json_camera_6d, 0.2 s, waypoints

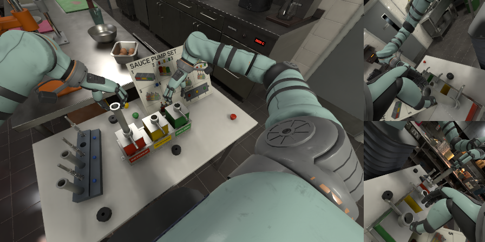R -24 -96 610, -2 60 80, -78 49 -39, 49, tips 13 8 105, 18 70 106, 3 70 105. L -204 -45 453, -2 60 80, -93 27 -23, 24, tips 13 -19 104, 18 -56 106, 3 -57 105. Base. Head -36 51. Camera 656, 3 -60 -80
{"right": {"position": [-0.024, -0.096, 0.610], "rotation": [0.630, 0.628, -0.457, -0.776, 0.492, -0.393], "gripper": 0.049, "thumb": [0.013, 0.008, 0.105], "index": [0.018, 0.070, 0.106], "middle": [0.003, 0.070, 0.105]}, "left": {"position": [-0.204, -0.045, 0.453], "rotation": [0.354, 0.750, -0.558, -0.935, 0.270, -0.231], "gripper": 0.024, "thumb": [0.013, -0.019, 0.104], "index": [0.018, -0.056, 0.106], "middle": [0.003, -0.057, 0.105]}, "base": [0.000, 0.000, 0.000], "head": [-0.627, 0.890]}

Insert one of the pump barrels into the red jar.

{"right": {"position": [-0.024, -0.096, 0.610], "rotation": [0.630, 0.628, -0.457, -0.776, 0.493, -0.393], "gripper": 0.049, "thumb": [0.013, 0.009, 0.105], "index": [0.018, 0.069, 0.106], "middle": [0.003, 0.070, 0.105]}, "left": {"position": [-0.203, -0.042, 0.456], "rotation": [0.354, 0.750, -0.558, -0.935, 0.269, -0.232], "gripper": 0.010, "thumb": [0.014, -0.033, 0.101], "index": [0.017, -0.047, 0.103], "middle": [0.004, -0.051, 0.103]}, "base": [0.000, 0.000, 0.000], "head": [-0.627, 0.890]}
